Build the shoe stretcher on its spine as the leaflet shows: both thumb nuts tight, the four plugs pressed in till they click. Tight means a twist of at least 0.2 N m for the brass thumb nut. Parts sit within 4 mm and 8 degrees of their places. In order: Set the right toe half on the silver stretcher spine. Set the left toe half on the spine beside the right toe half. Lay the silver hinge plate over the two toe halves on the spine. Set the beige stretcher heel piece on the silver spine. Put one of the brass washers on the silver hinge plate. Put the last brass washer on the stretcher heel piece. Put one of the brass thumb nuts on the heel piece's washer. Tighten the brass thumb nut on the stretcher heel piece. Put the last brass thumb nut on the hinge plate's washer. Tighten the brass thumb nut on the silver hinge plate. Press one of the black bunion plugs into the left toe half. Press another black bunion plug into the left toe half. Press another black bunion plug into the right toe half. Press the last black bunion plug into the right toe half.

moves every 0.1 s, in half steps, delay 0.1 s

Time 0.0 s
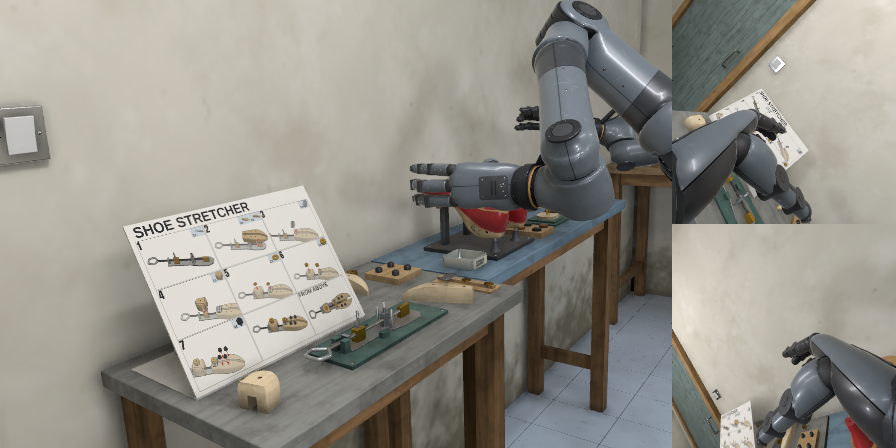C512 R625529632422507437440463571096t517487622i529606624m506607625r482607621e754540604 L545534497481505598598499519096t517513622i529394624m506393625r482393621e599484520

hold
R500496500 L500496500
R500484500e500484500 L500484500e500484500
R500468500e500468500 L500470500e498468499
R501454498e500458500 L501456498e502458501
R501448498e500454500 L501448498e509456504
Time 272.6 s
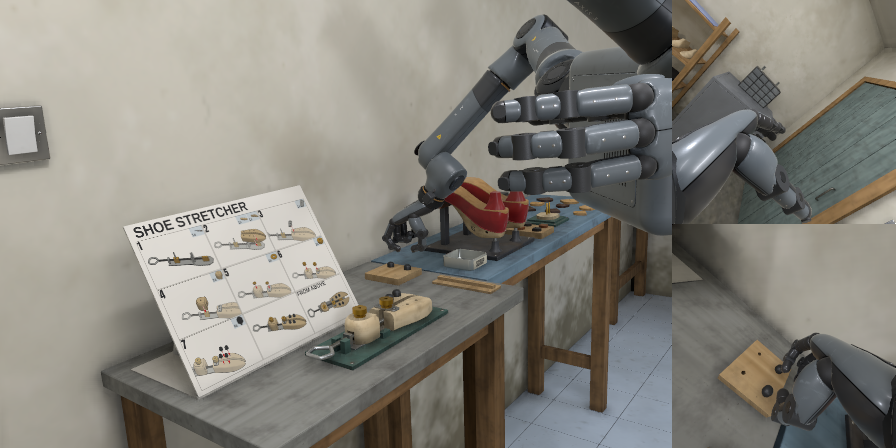C512 R539600620500600500419500558012t517527607i526567609m506543575r487540566e612482600 L536506370411505545545499589096t517513622i529394623m506393625r482393621e551455426

hold
hold
hold
hold
hold
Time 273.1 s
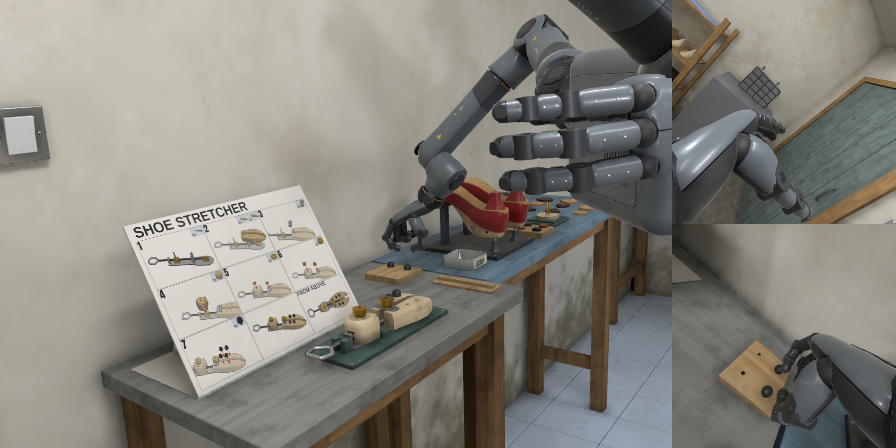C512 R539600620500600500419500558012t517527607i526567609m506543575r487540566e612482600 L536506370411505545545499589096t517513622i529394623m506393625r482393621e551455426

R499500497
hold
R500500500
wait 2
R501524498503500499500
R501546498503500497500
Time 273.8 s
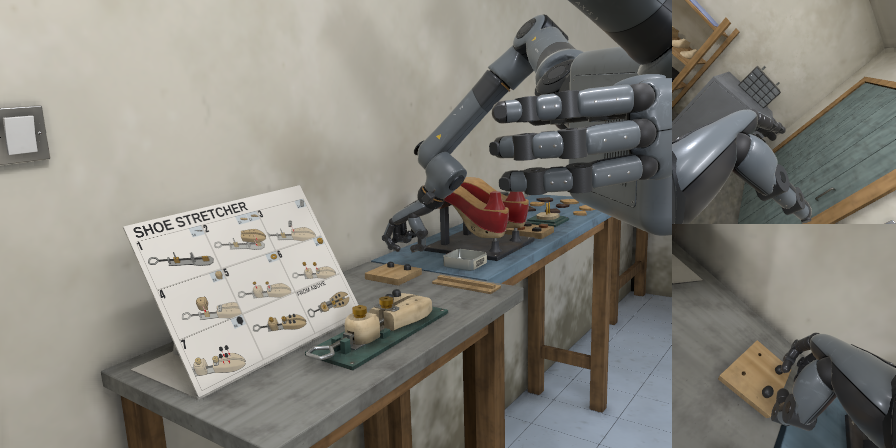C512 R539600619500600500419500558012t517527607i526567609m506543575r487540566e612482600 L536506370411505545545499589096t517513622i529394623m506393625r482393621e551455426

R499550497
R498542499
R498524499
hold
hold
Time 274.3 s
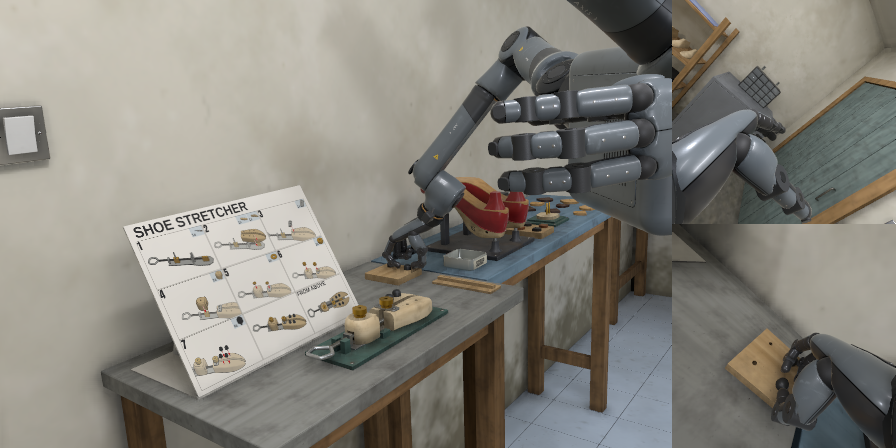C512 R539611619501600501419500558012t517527607i526567609m506543575r487540566e605488602 L536506370411505545545499589096t517513622i529394623m506393625r482393621e551456426

Rt500503500i500497500
Rt500505500i499495500
hold
Ri499495500
Rt500497500i499495500
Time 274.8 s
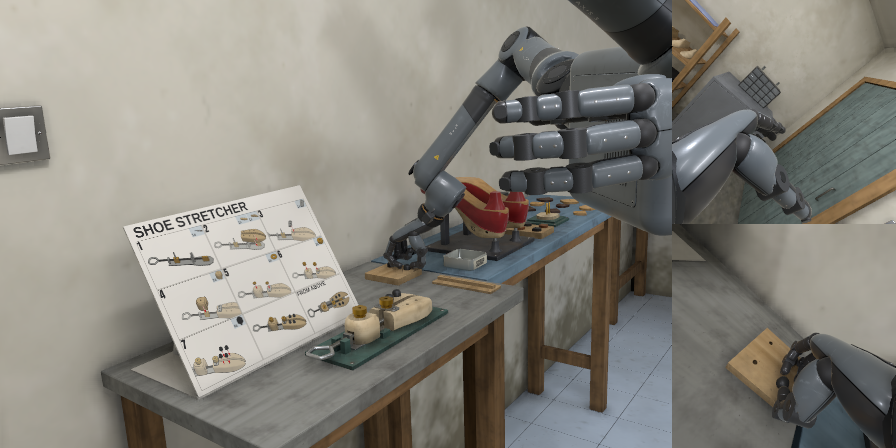C512 R539610619501600501419500558006t517530607i525563609m506543575r487540566e605488602 L536506370411505545545499589096t517513622i529394623m506393625r482393621e551455426

Ri499495500
Rt501499500i500499499
Rt501504499i500497498m500500498r500500499
Ri500498498m500500497r500500497
Rt500505498i500496498
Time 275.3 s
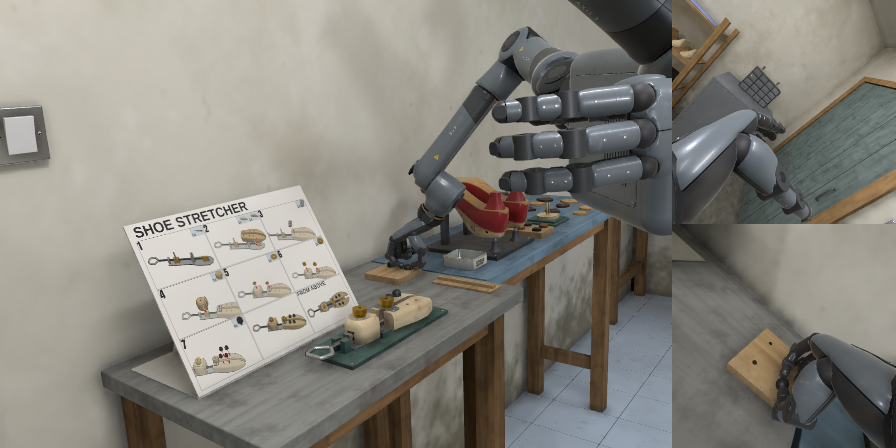C512 R539610619501600501419500558006t517529608i525559609m506543574r487540566e605488602 L536506370411505545545499589096t517513622i529394623m506393625r482393621e551455426

Rt500504499m500500497r500500497
R500498500i500495498m500500497r500500497
R500490500t501505499m500500497
R500474500m500500497r500500497
R503446499500506500500m500500497r500500497
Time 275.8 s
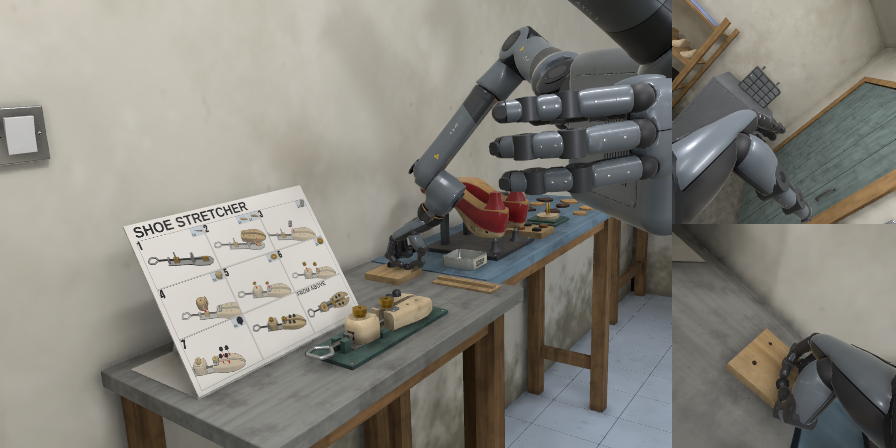C512 R539609619501600501419500558005t517530607i525558609m506544570r487540561e605487602 L536506370411505545545499589096t517513622i529394623m506393625r482393621e551456426

R499424493500514500500m500500497
R480426461499524502500i499494497m500500497r500501498
R458444425497532501500t501506498m500500497
R445468405497534501500t501507497i499493496m500501498r500501499
R445486394497532501500t501508497i499492496r500501499
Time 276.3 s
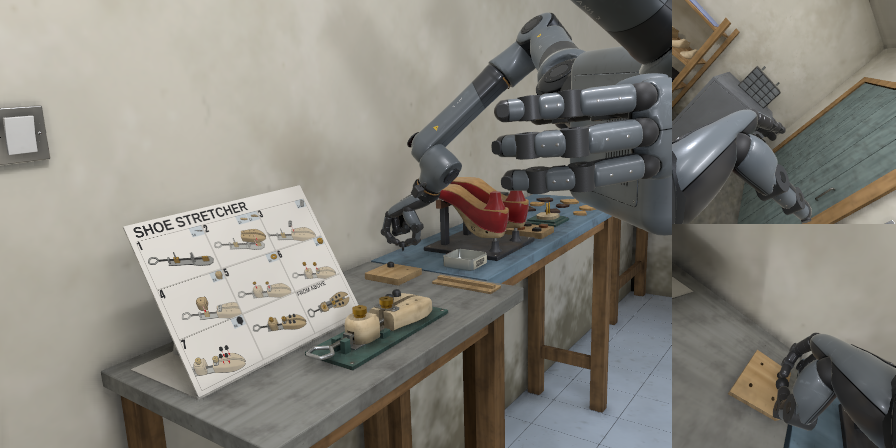C512 R535593611500600501430500571004t517530608i525558609m506544565r487541558e613482600 L536506370411505545545499589096t517513622i529394623m506393625r482393621e551455426

R459494387500532500500t502509496i499491495m500501499r500501499
R477498381500532500500r500501499
R496500378500532500500r500501499
R511502378498532499500e405536492
R522506383500530500500
